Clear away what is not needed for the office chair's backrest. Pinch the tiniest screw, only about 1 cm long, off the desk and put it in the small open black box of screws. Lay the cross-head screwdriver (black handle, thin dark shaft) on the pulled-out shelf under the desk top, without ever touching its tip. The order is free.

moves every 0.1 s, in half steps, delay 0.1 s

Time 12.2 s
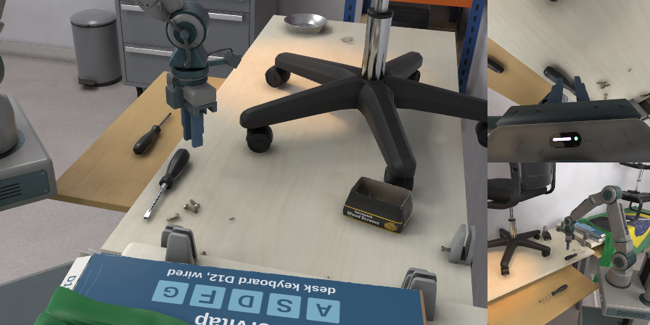C531 R475647508500600501555501416022e409531512

R553500411498528499500
R551502410500528500500
R550514411500528500500
R548528417498526499500
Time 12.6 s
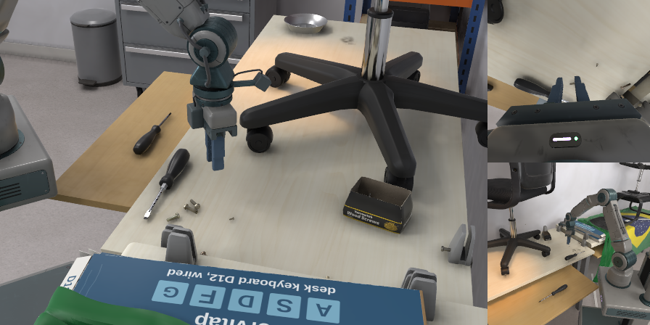C531 R488648485500600501532501405022e418537505

R540542432498520499500
R530550449500510500500
R519546469500504500500
R509534487
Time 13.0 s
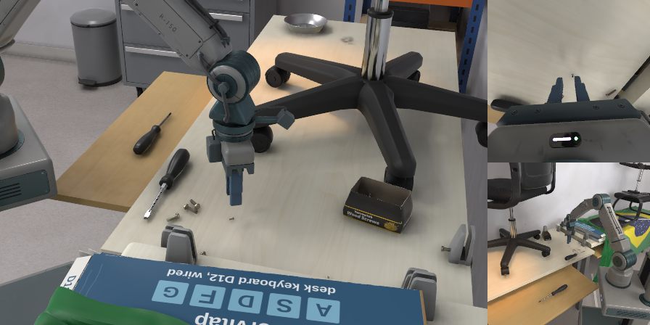C531 R496657472499600501520501402022e428547498

R501520496
hold
hold
hold
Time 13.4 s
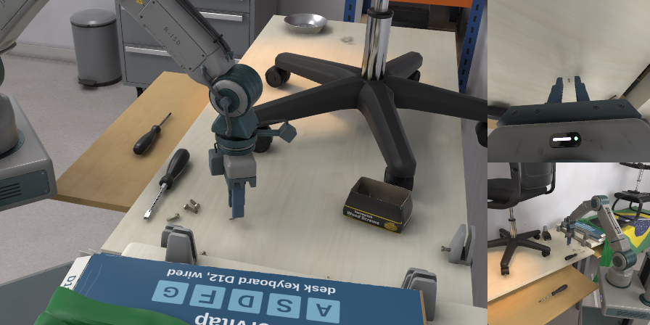C531 R496661471500600500520500402022e430550496

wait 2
R500504500
R500508500500502500500
R500510500
R500510500498502499500
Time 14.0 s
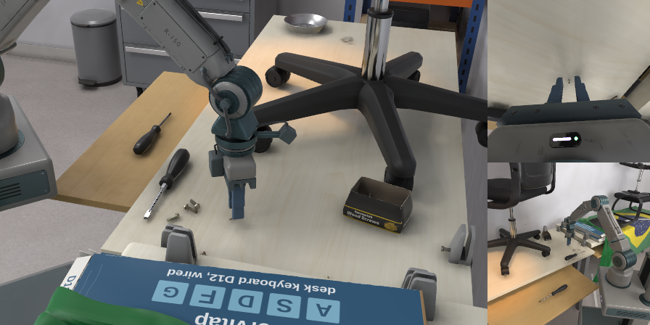C531 R496662471500600500519500402022e431550496

R500510500
R500510500
R500510500
R500510500
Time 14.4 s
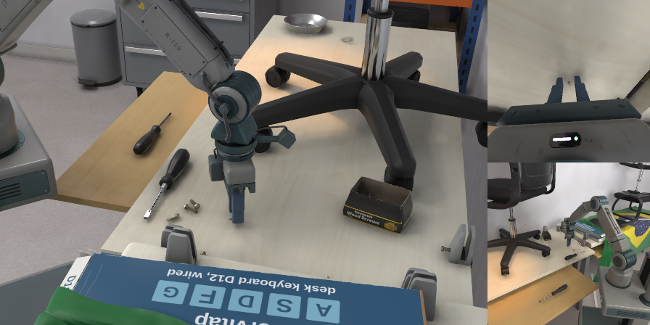C531 R496664470501600500519500402022e432551496

R500510500
R500510500
R500500500
hold
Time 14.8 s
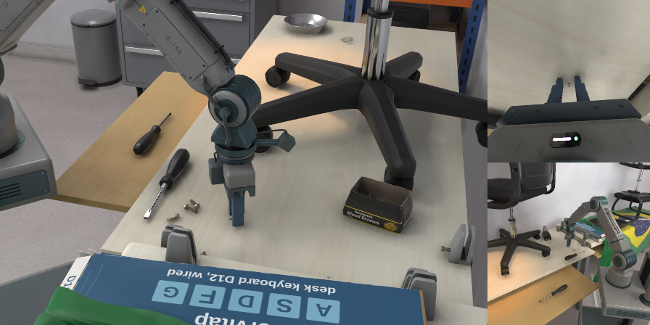C531 R496666470501600500519500402022e432551496

hold
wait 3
R500500500500500500477
hold
R500500500
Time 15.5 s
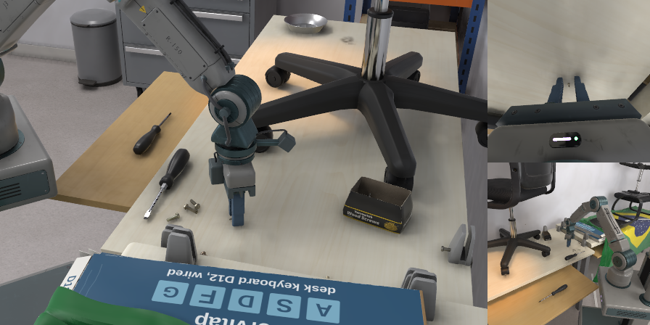C531 R496666471500600500519500402008e432551496

hold
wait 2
R502490501
R504478501
R513462500500502500500
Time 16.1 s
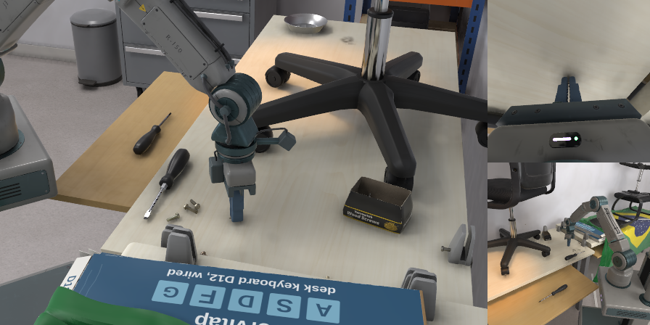C531 R496664471500600500519500402003e432551496

R523448501501504496500
R543438502499510489500
R564436502499516483500
R585452505500518479500
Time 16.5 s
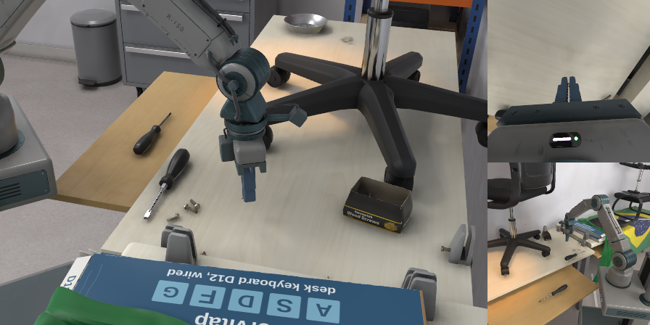C531 R504652471506600499513498401003e430548498

R598470502501518477500
R604484502501520477500
R605490503500520479500
R605492503498518477500
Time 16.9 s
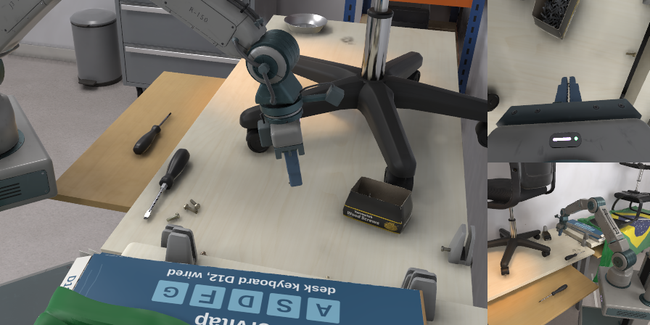C531 R525646472522598498498498400003e435553499

R604494505500518476500
R602496503500520476500
R601502502500518479500
R587508500500516482500
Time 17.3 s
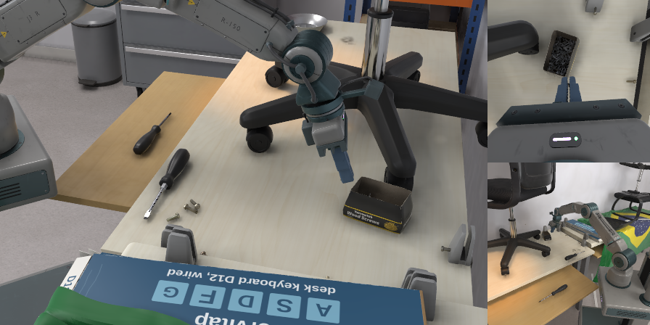C531 R548645472537593493484499401003e444564501

R569514499499512486500
R547512498499506492500
R528512501
R511504499
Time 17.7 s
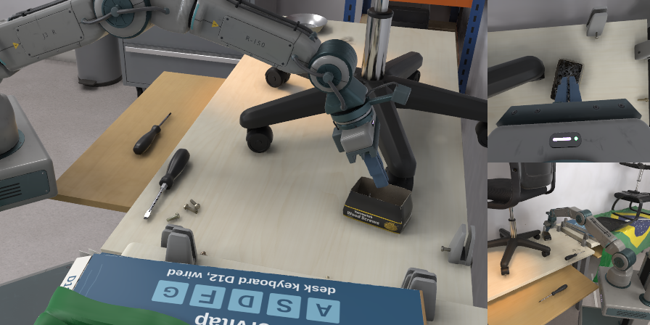C531 R561647472544589490477500403003e452577502

R503500500
R500500500
hold
hold
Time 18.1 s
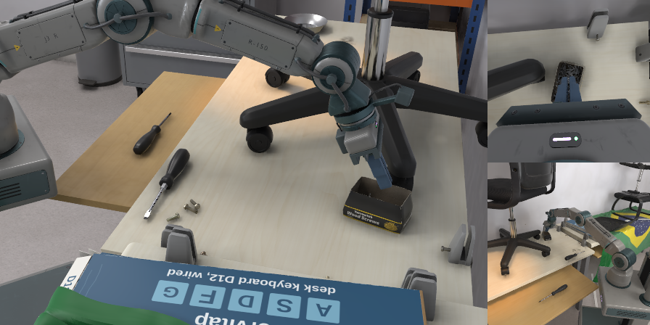C531 R562648472544589490477500403003e453580502

hold
R501508498
R508518497498500499500
R515532495
R518542494
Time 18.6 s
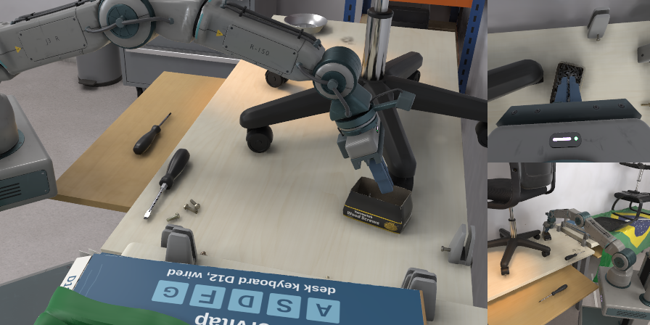C531 R563650472544589490477500403003e454582502

R519546493
R520540496
R513532498
R506524500
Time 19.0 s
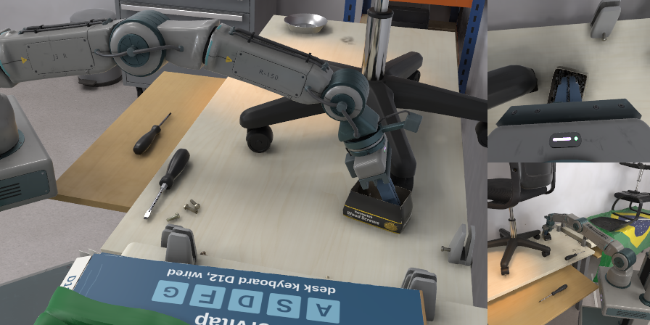C531 R567660471544589489477500403003e457594500

R496516505
R488512508
R484506510
R485506511
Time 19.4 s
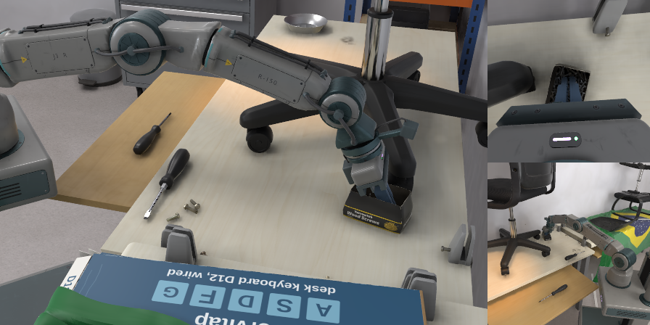C531 R566663471545589489477500403003e457593501

R493504505
R500504500
R504506495
R505506497
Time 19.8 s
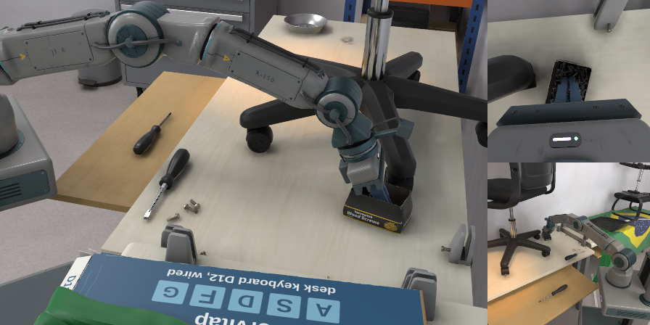C531 R565663472545589489477500403003e456590501

R505506497
hold
hold
R500506500
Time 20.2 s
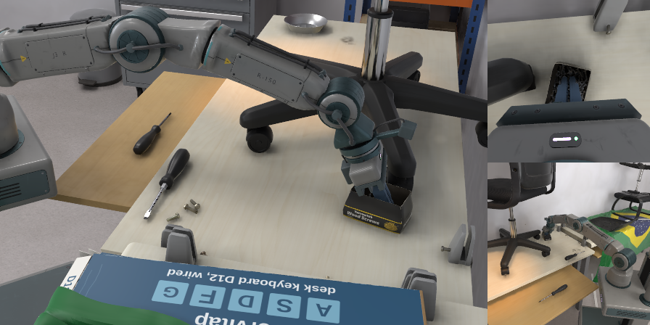C531 R566663472545589489477500403003e457592501

hold
hold
hold
hold
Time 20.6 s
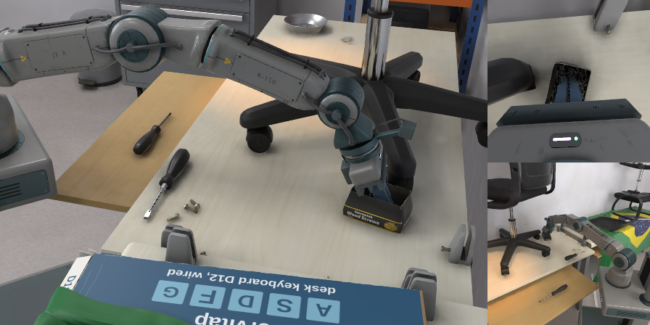C531 R566663472545589489477500403003e457592501

hold
hold
hold
hold
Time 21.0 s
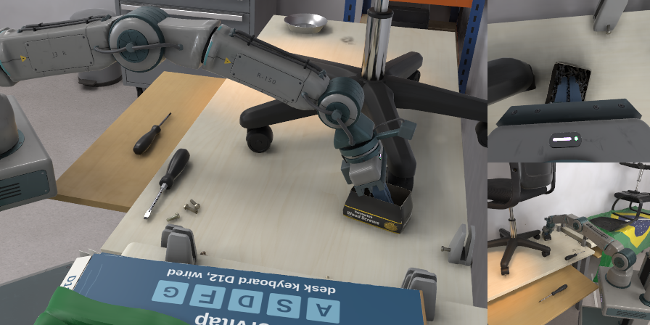C531 R566663472545589489477500403003e457592501

hold
hold
hold
hold
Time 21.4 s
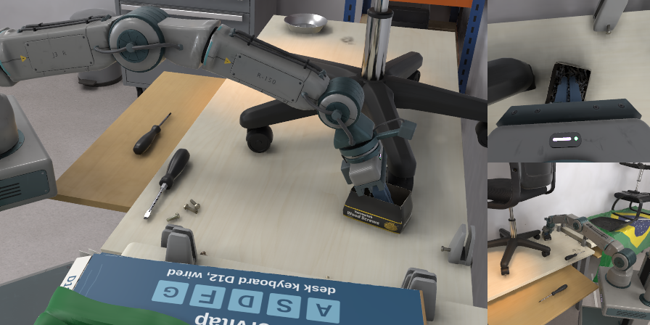C531 R566663472545589489477500403003e457592501

hold
hold
hold
hold
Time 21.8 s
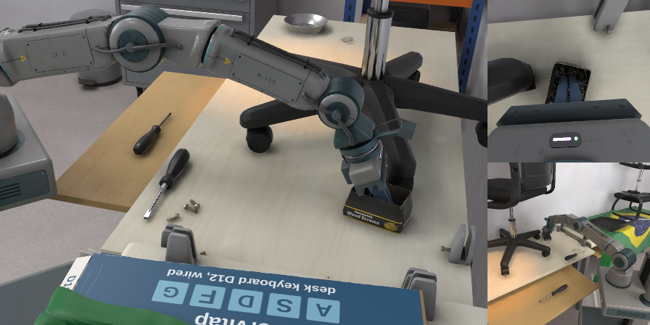C531 R566663472545589489477500403003e457592501

hold
hold
hold
hold
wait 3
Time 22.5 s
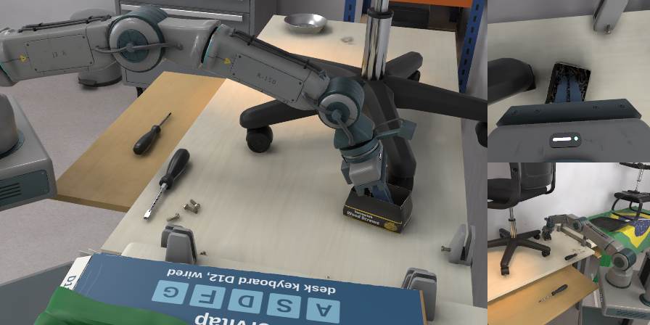C531 R566663472545589489477500403003e457592501

hold
hold
hold
hold
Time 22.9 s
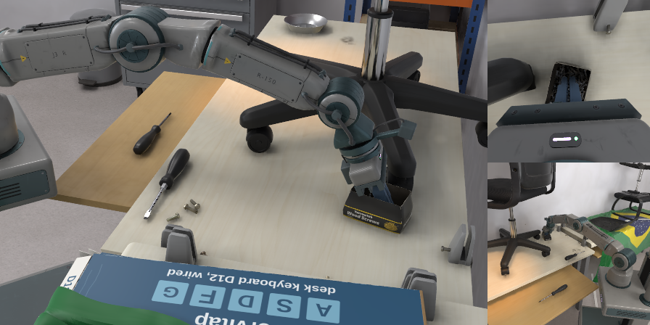C531 R566663472545589489477500403003e457592501

hold
hold
hold
hold
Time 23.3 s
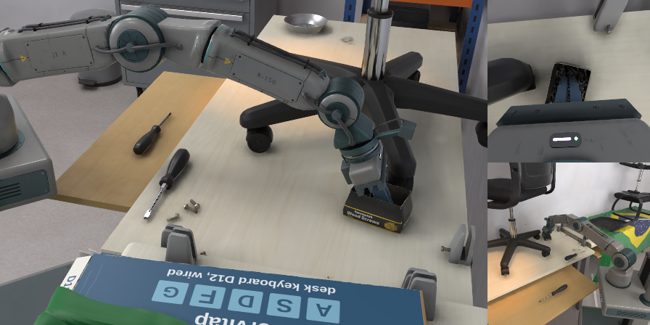C531 R566663472545589489477500403003e457592501

hold
hold
hold
hold
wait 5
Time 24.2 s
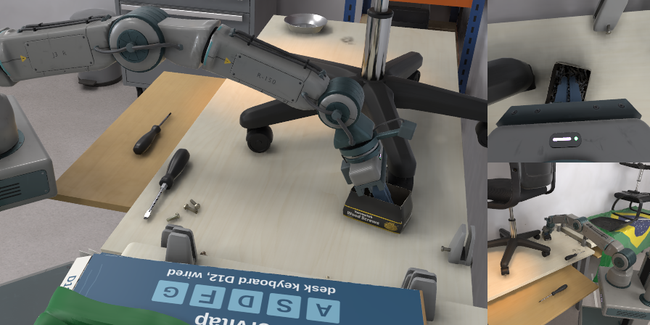C531 R566663472545589489477500403003e457592501

hold
hold
hold
hold
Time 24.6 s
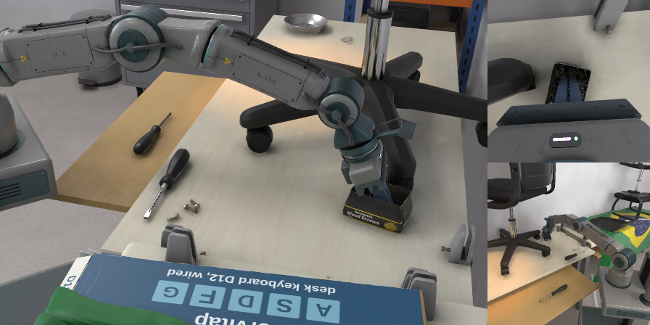C531 R566663472545589489477500403003e457592501

hold
hold
hold
hold
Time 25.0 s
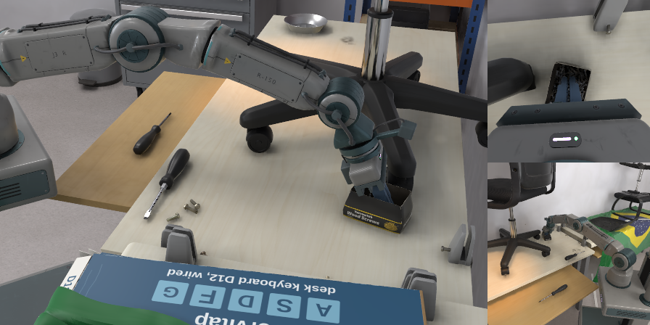C531 R566663472545589489477500403003e457592501

hold
hold
hold
hold
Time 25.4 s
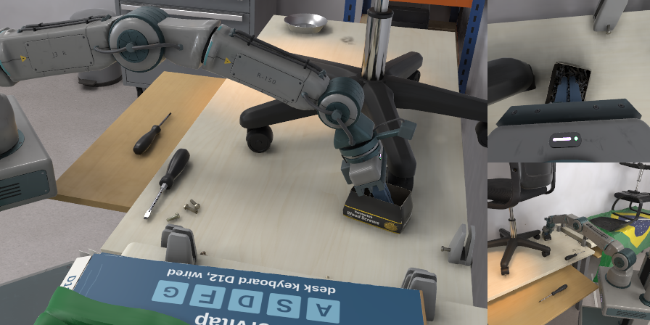C531 R566663472545589489477500403003e457592501

hold
hold
hold
hold
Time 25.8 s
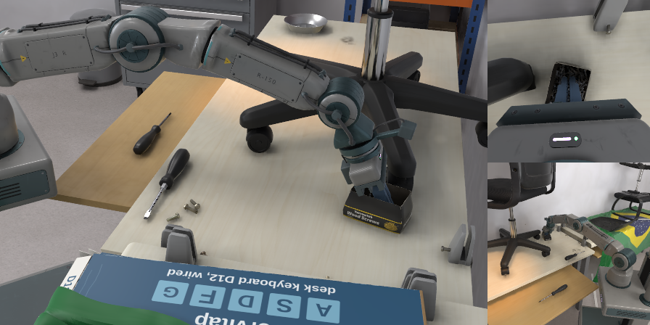C531 R566663472545589489477500403003e457592501

hold
hold
hold
hold
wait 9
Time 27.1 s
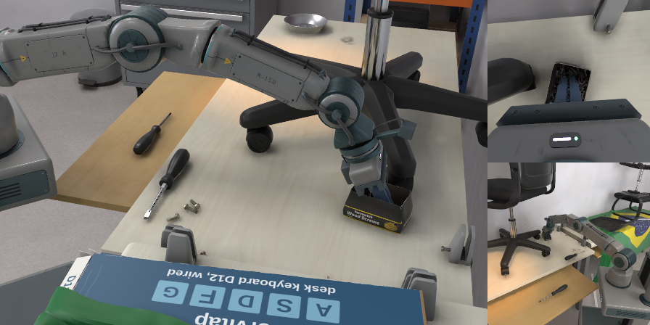C531 R566663472545589489477500403003e457592501

hold
hold
hold
hold
hold
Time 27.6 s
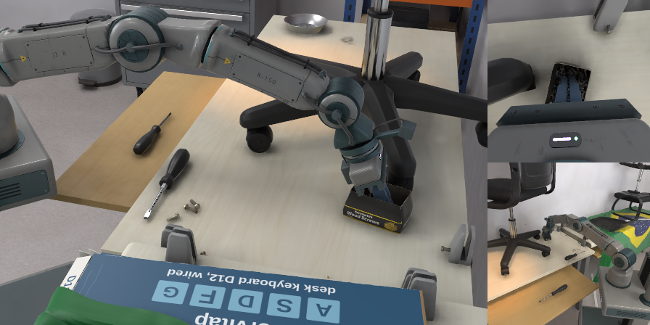C531 R566663472545589489477500403003e457592501

hold
hold
hold
hold
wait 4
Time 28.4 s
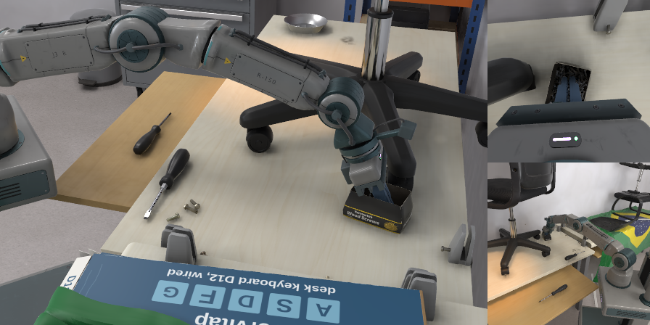C531 R566663472545589489477500403003e457592501

hold
hold
hold
hold
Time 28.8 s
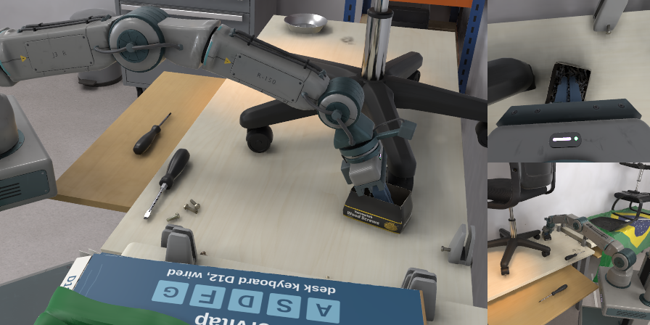C531 R566663472545589489477500403003e457592501

hold
hold
hold
hold
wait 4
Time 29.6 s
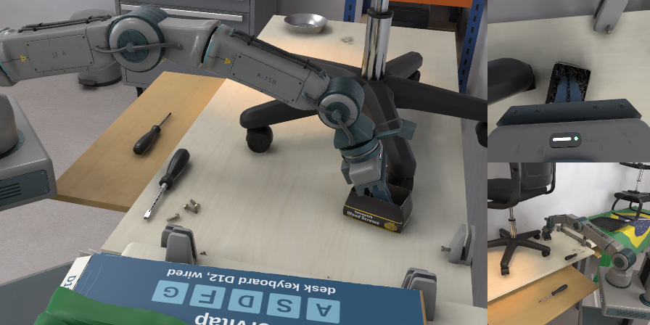C531 R566663472545589489477500403003e457592501

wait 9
R503506500
R504506498
R507506498
R507506498
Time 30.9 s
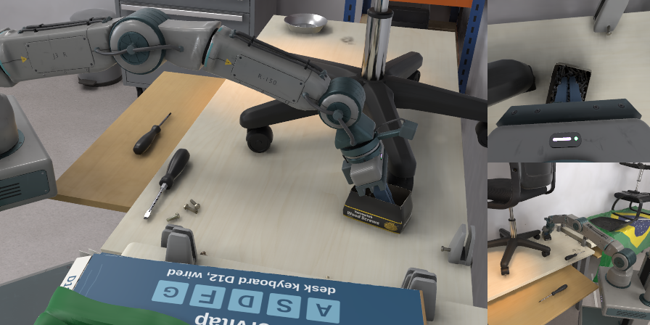C531 R566663472545589489477500403003e457593501

R504506498
hold
hold
hold
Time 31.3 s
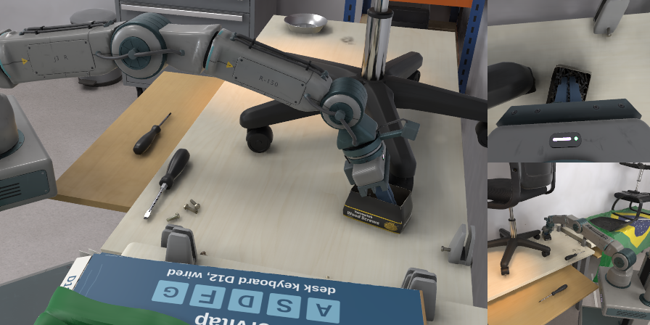C531 R567663471545589489477500403003e458595501

hold
R496504502
R492504506
R489506509
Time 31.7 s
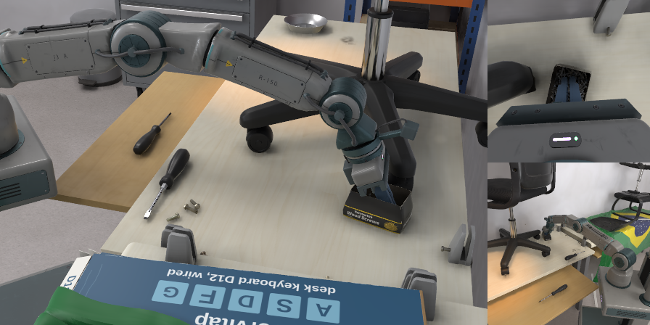C531 R567663472545589489477500403003e457594501

R487506510
R487506510
R489506509
R496506505
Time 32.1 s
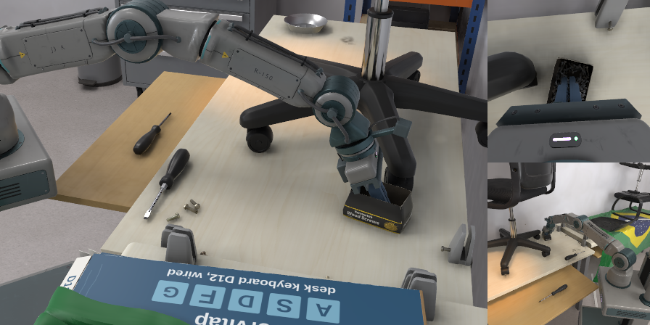C531 R564663473545589489477500403003e456588502

R501506498
hold
hold
hold
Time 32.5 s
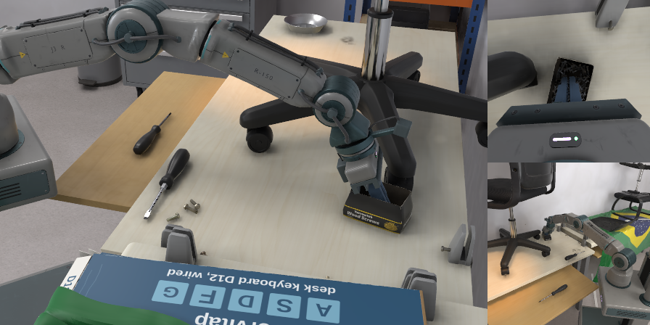C531 R564663473545589489477500403003e456588502

R500506500
hold
hold
hold
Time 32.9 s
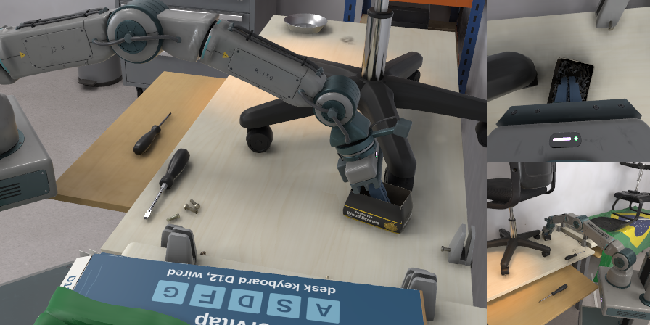C531 R564663473545589489477500403003e456588502

hold
hold
hold
hold
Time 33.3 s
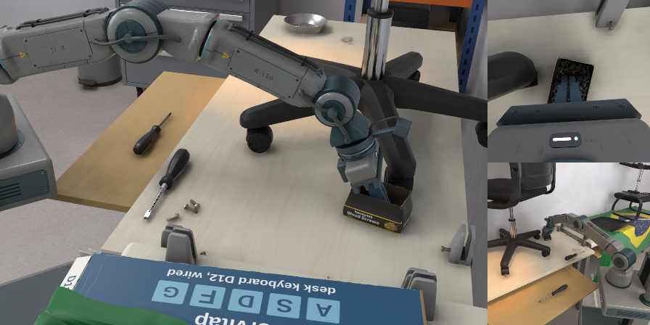C531 R564663473545589489477500403003e456588502

hold
hold
hold
hold
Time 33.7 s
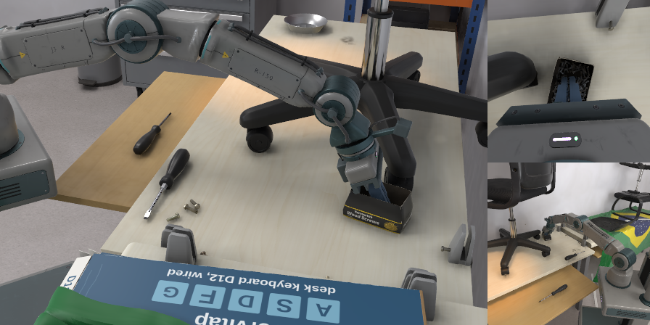C531 R564663473545589489477500403003e456588502

hold
hold
hold
hold
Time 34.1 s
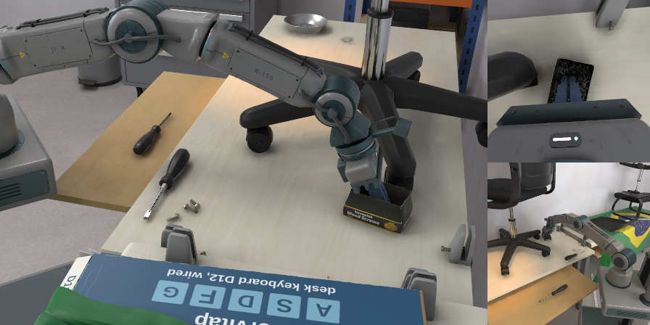C531 R564663473545589489477500403003e456588502

hold
hold
hold
hold
